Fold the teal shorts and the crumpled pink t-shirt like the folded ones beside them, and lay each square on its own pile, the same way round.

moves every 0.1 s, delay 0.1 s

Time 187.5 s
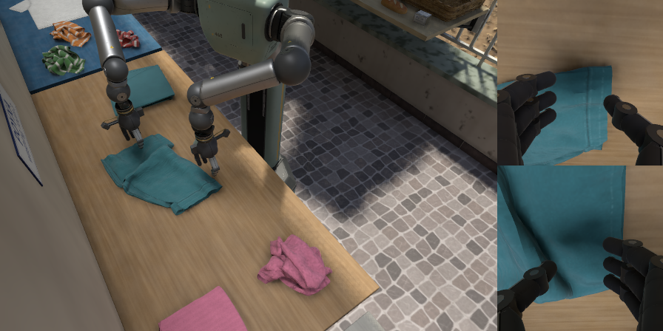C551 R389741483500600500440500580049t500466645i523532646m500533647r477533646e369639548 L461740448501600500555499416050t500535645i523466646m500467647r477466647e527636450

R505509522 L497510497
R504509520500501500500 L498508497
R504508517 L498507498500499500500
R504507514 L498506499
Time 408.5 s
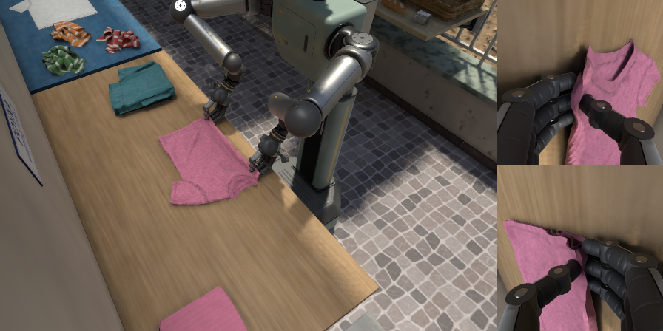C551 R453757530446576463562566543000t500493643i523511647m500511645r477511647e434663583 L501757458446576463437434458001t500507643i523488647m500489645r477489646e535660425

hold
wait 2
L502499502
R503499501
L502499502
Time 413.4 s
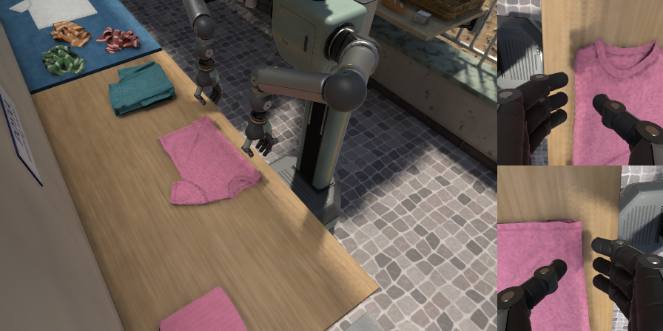C551 R455733532496600497583505556027t500476645i523521647m500521647r477521647e435635599 L504733460495600497417494444026t500523645i523479647m500479647r477479646e556631417

hold
hold
B503500500
B511500500
B523500501
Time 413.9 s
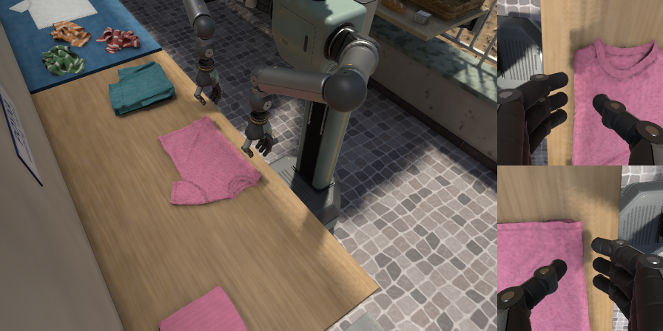C551 R454732531495600497583506556027t500476645i523521647m500521647r477521647e434635598 L503732459495600497417494444026t500523645i523479647m500479647r477479646e555631416

B534500501
B542499501
B547499501
B548499501
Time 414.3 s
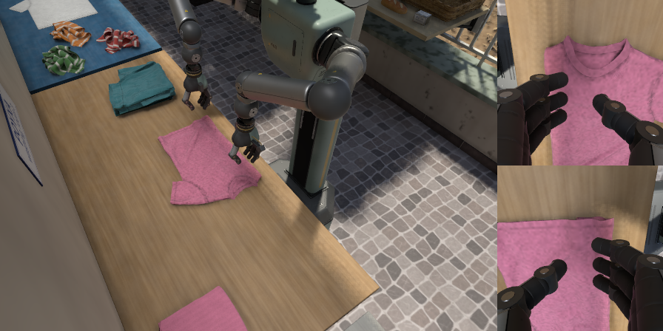C551 R441733522496600497583505556027t500476645i523521647m500521647r477521647e424635591 L490733450495600497417494444026t500523645i523479647m500479647r477479646e545631409

R502498502 L503498502500500500500 B545500501
L503498502 B539500501
B531500500
B521500500
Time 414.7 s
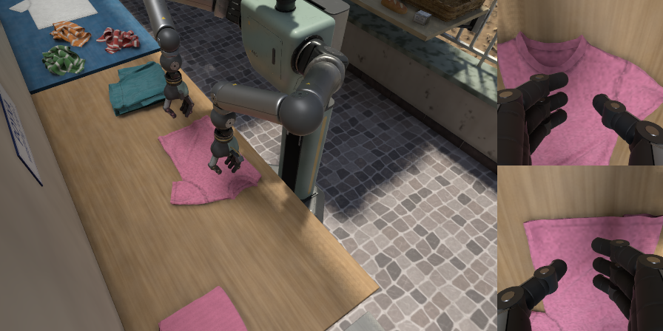C551 R425733512496600497582505556027t500476645i523521647m500521647r477521647e407635580 L475733440496600497418495444026t500523645i523479647m500479647r477479646e529631398

hold
hold
hold
hold
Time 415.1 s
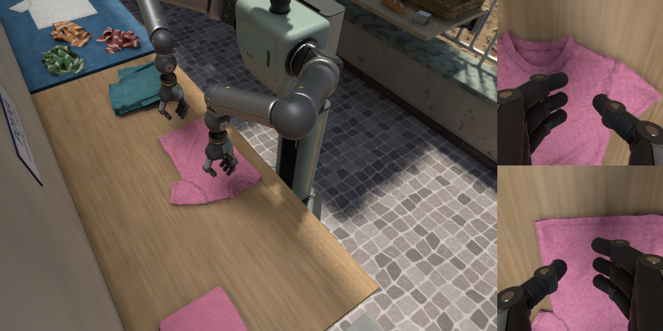C551 R423733510496600497582505556027t500476645i523521647m500521647r477521647e403635577 L472733438495600497418495444026t500523645i523479647m500479647r477479646e525631395

hold
hold
hold
hold
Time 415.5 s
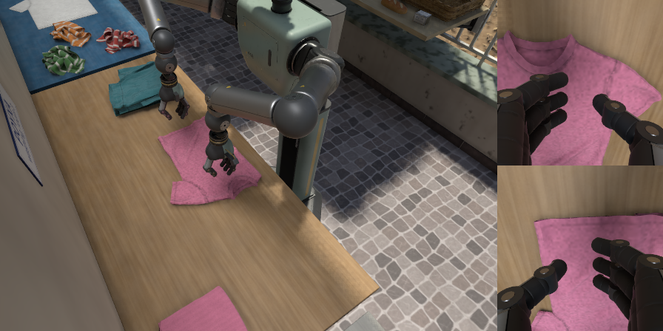C551 R423733510496600497582505556027t500476645i523521647m500521647r477521647e403635577 L472733438496600497418495444026t500523645i523479647m500479647r477479646e525631396

hold
hold
R500502500i500501500r500501500 L500502499t500501500i500499500m500499500r500499500
R498506499t500497500i500504500m500504500r500504500 L498506498t500504500i500496500m500495500r500495500
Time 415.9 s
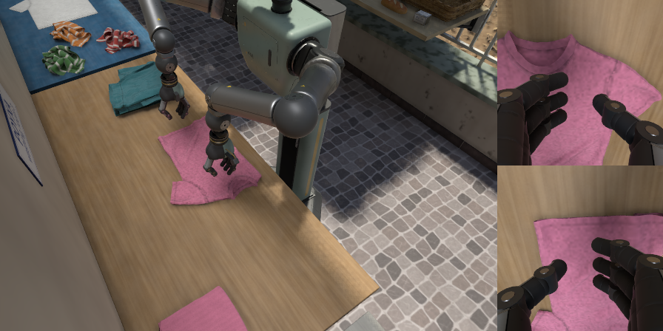C551 R423733510496600497582505556027t500476645i523521647m500521647r477521647e403635577 L472733438495600497418495444026t500523645i523479647m500479647r477479646e525631396

R497509499501500499500t500493500i500508500m500507500r500508500 L497509498501500499500t500508500i500492500m500492500r500492500
R497510499 L498510497
R496510499501500499500 L498511497501500499500i500496500
R496511499m500502499 L497511497
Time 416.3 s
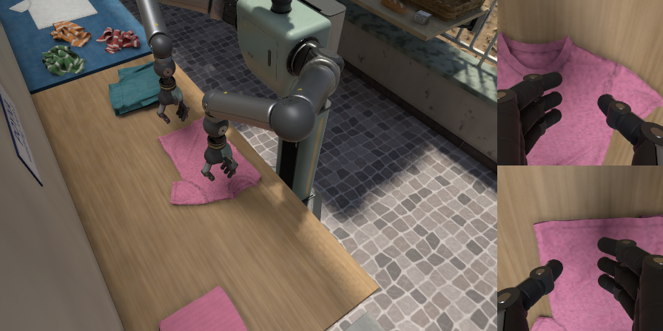C551 R421737509497600498583504556038t500471646i523528647m500527647r477528647e402637575 L471737436497600498418496443039t500529645i523472647m500472647r477472647e524634395

R496512499501500499500t500499499 L496512497500500499500
R496512498 L497512496500501499500
R496511498500500499500m500501500 L497511496501501499500
R497510498500500499500 L498510497501500499500
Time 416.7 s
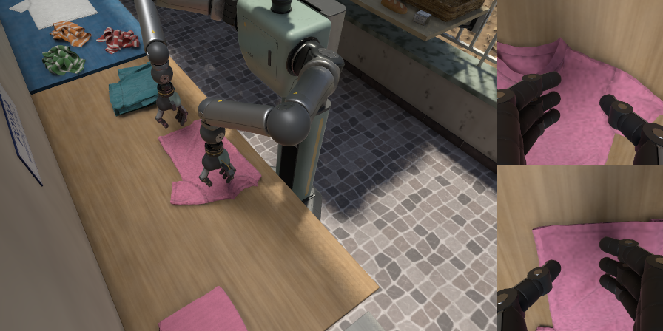C551 R419742508499600499583502556041t500470645i523529647m500528646r477529647e402640573 L469742435499600499417498444042t500531645i523471647m500471647r477471647e522637395

R497508499 L498508498
R498506500501500499500 L498506499500500499500
R499503500 L499503499
hold
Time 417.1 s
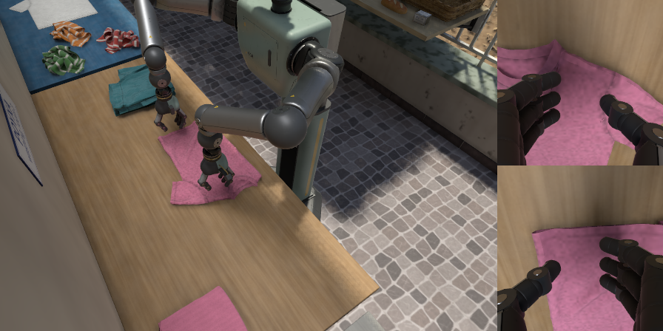C551 R418746508500600500583500556041t500470645i523529647m500529646r477529647e401643572 L468746433500600500417500444042t500531645i523471647m500471647r477471647e520640395

hold
hold
hold
hold
L500499501
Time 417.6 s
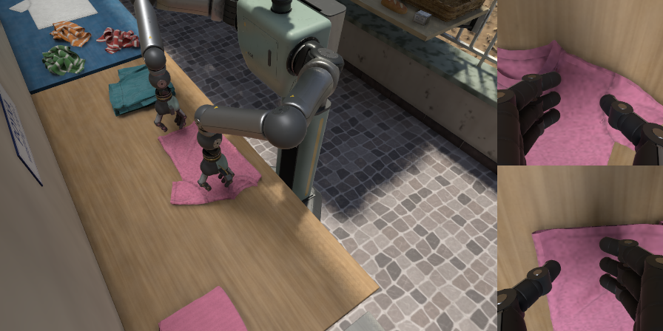C551 R418746508500600500583500556041t500470645i523529647m500529646r477529647e401643572 L468746433500600500417500444042t500531645i523471647m500471647r477471647e520640395

hold
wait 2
R501502501 L501502500
R501506500 L501506501
R502509500 L500508501
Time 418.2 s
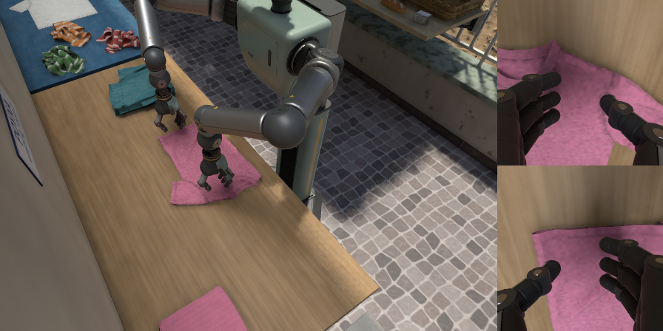C551 R418747507500600500583500556041t500470645i523529647m500529646r477529647e401644572 L468747434500600500417500444042t500531645i523471647m500471647r477471647e519641395

R502510500 L500510500
R501511500 L501512500
R501512500 L501513501
R502513500 L501513501e495506501
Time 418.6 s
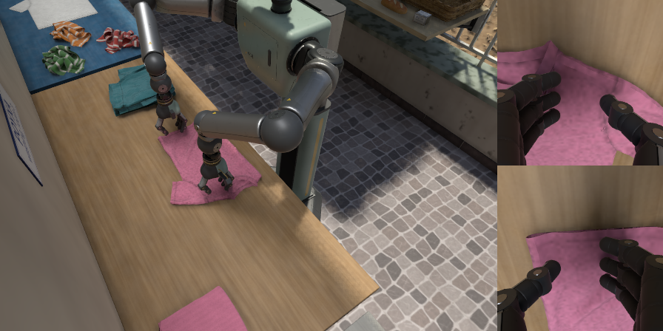C551 R418752507500600500583500556041t500470645i523529647m500529646r477529647e401646571 L467752433500600500417500444042t500531645i523471647m500471647r477471647e518643395

R502512500 L501512501e496505501
R502511500e500505494 L500511501e497507500
R502511500 L500511501e497508500
R501508500 L500508501e496506501
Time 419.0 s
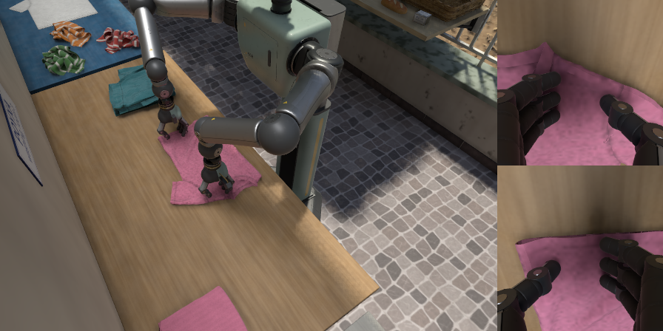C551 R418757507500600500583500556041t500470645i523529647m500529646r477529647e401649569 L467757434500600500417500444042t500531645i523471647m500471647r477471647e517646396

R501507500 L501507501e496503501
R501503500 Le497502501
hold
hold
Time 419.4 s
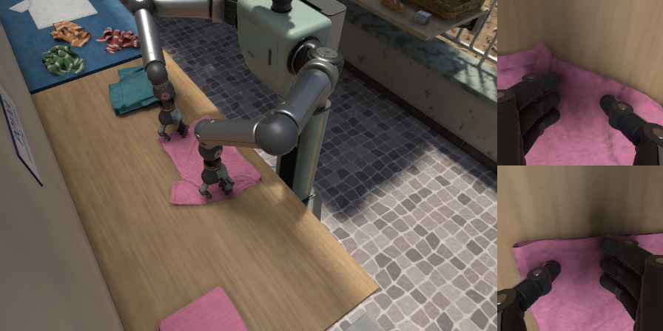C551 R418759507500600500583500556041t500470645i523529647m500529646r477529647e401650568 L467759434500600499417500444042t500531645i523472647m500471647r477471646e515647396

Li500499500
R501502501t500503500i500496500m500497500r500496500 L501502501t500496500i500503500m500503500r500503500
R503502502t500506500i500493500m500493500r500493500 L503502502t500493500i500507500m500507500r500507500
R504502502t500510500i500490500m500490500r500490500 L504502502t500489500i500510500m500510500r500510500
R504502502t500511500i500488500m500489500r500488500 L504502502t500488500i500512500m500512500r500511500
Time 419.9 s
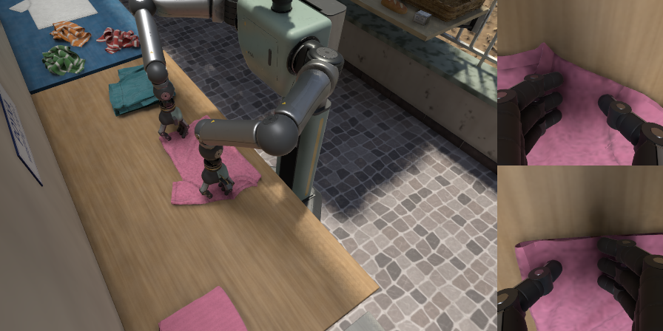C551 R419759507500600500583500556035t500472645i523525647m500525646r477525647e401650568 L468759434500600500417500444035t500528645i523475647m500475647r477474646e516647396

R503502503t500511500i500488500m500488500r500488500 L504502502t500487500i500512500m500512500r500512500
R503502503t500510500i500495500m500495500r500495500 L504502502t500493498i500503499m500503499r500503499
R503502503t500504500i500495500m500495500r500495500 L505502503t500481492i500509497m500509497r500510497
R504502503t500504500 L505502503t500471485i500515494m500515494r500515494
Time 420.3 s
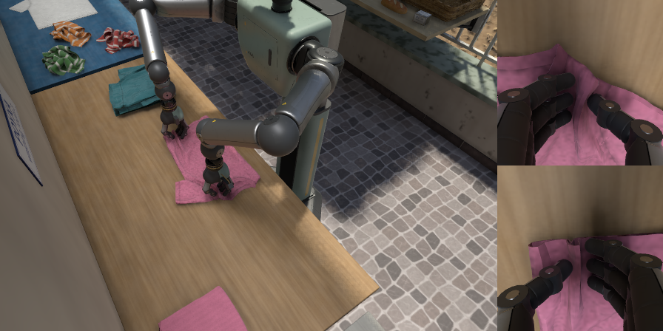C551 R420759508500600500583500556013t500484645i523514646m500514646r477514647e400650568 L469759435500600500417500444013t500516644i523486646m500485646r477485646e516647396

R504502504t500510496i500494498m500494498r500494498 L505501503t500472484i500516494m500516494r500516494
R504502504t500521490i500489496m500489496r500488496 L504500502t500480488
R505502504t500525486i500487494m500487494r500486494 L504500502t500483490i500505498m500515495r500506498
R504501503t500516492i500492497m500490497r500491497 L504500502t500487493i500500501m500514496r500503500
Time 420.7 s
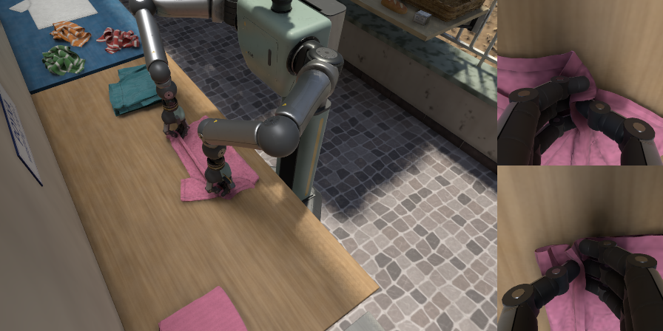C551 R421760509500600500583500556000t500492642i523506644m500510645r477506644e400650569 L470760436500600500417500444000t500504640i523500641m500487645r477497642e516648396

R504501503t500511495i500498500m500491497r500497499 L504500502t500490495i500498502m500512497r500501501
Rt500507497i500502502m500492498r500501501 Lt500492497i500497502m500511498r500500501
Rt500504499i500504502m500493499r500502501 L502501501t500494498i500497502m500509498r500499501
Rt500502500i500504502m500495499r500503501 Lt500497499i500496502m500507498r500498501
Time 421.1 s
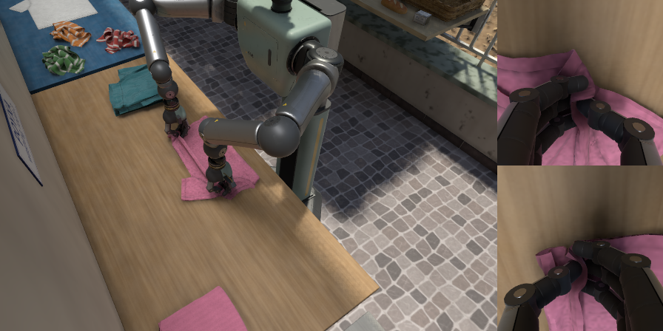C551 R422760509500600500583500556000t500493642i523502643m500511645r477503644e400650569 L471759436500600500417500444000t500505641i523498642m500488646r477496643e517648395

Rt500500501i500504502m500496499r500503501 Lt500499500i500496502m500506499r500497501
Rt500499501i500504502m500497500 Lt500501501i500496502m500505499r500497501
Rt500498501m500498500r500502502 Lt500502502i500496502m500504500r500497502
R500501501t500498501r500502501 Lt500502501r500497501
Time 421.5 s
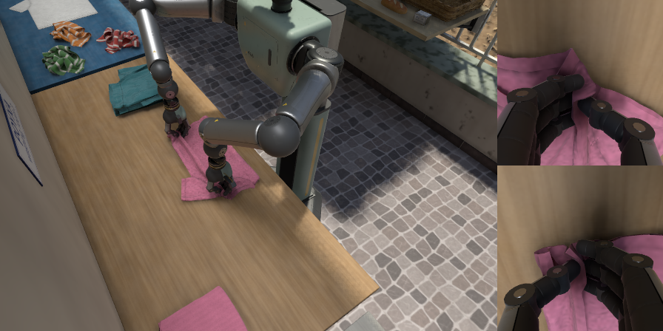C551 R422760509500600500583500556001t500492643i523506645m500510646r477506645e400650569 L471759436500600500417500444001t500507642i523494645m500488646r477493645e517648396

Rt500498501i500503501r500502501 Lt500502501m500503500r500498501
Rt500498501m500499500
Lt500501501m500502500
Rt500498501i500502501 Lt500490496i500496501m500512494r500498501
Lt500487493m500513493
Rt500498501r500502501
Lt500489494m500514493r500498501
Lm500515493
Rt500498501
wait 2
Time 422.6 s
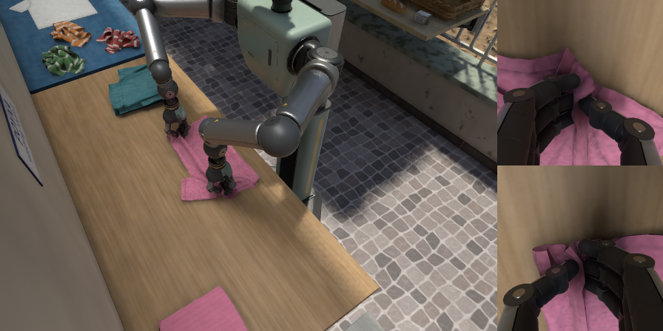C551 R422759509500600500583500556002t500490644i523508645m500510646r477507646e400650569 L471759436500600500417500444000t500507642i523491646m500489645r477491646e517648395

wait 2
Rt500509497i500504502m500488494r500504501
Rt500514493i500504501m500487493
hold
Rm500487493
Rm500486493
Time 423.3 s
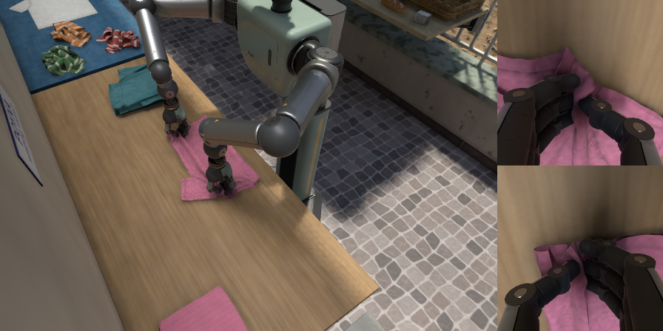C551 R422760509500600500583500556000t500492643i523509645m500510645r477509646e400650569 L471759436500600500417500444000t500507642i523491646m500489645r477491646e517648395

hold
Rm500485492
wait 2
R502498502500501500500 L502497501
R502494503 L503493501
R502490502 L503490501
R503487502 L503488502
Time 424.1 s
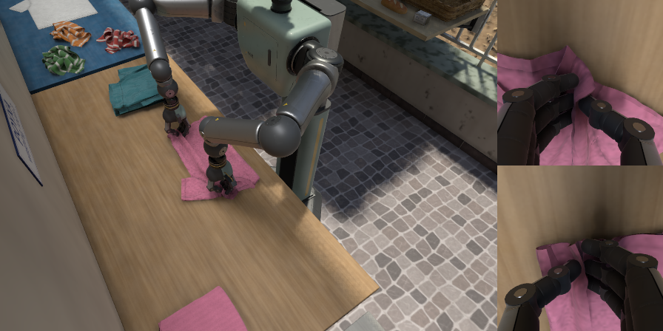C551 R422758510500600500583500555000t500493643i523511646m500510645r477511647e400650570 L471758436500600500417500444000t500507642i523489646m500489645r477489647e517647395

R504486502 L504486502
R504485503 L504486502
R504485504 L505485502
R504484504 L505484503
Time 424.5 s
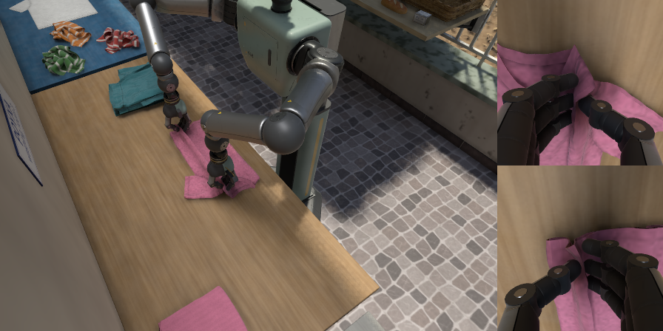C551 R424751511500600500583500556000t500493643i523511646m500510645r477511647e401646572 L473751437500600500417500444000t500507642i523489646m500489645r477489647e520643395

R506483504 L506483504
R507483505 L507483504501500499500
R508482505501500498500 L508482505502500498500e505487501
R509482506503500497500 L509482505502500497500
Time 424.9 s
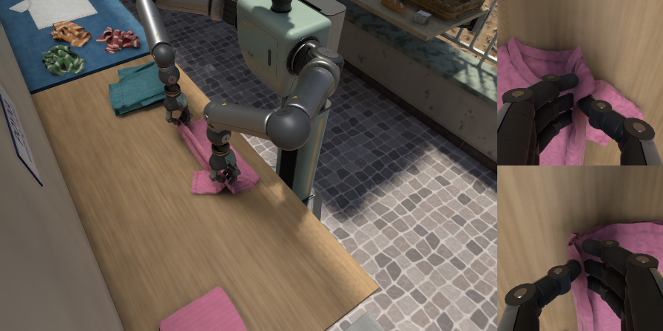C551 R426745513501600500583500556000t500493643i523511646m500510645r477511647e401643574 L475745439501600501417501444000t500507642i523489646m500489645r477489647e522640394

R509482507503500496500e503488500 L510482506502501496500
R511483507503500495500 L511483507503500495500
R512483508504500495500 L511483508503500495500
R512484508504500495500e503486500 L512484508503500495500
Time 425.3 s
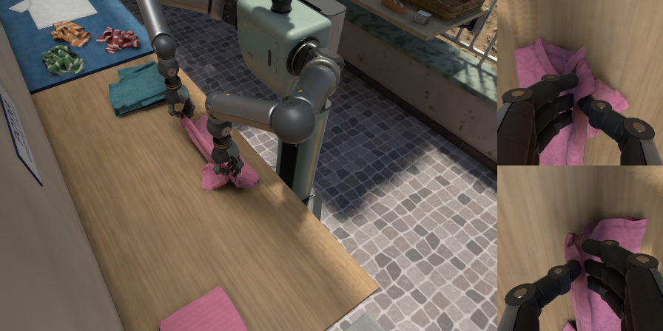C551 R430737515507600505583492555000t500493643i523511646m500510645r477511647e402638576 L479737441507600505417508444000t500507642i523489646m500489645r477489647e524635395

R512485507503500495500e504482501 L513485508503500495500
R512486508503500495500e504486501 L513486508503500495500
R513487509503500495500 L513488508503500495500
R513488508503500496500 L512488508503500495500
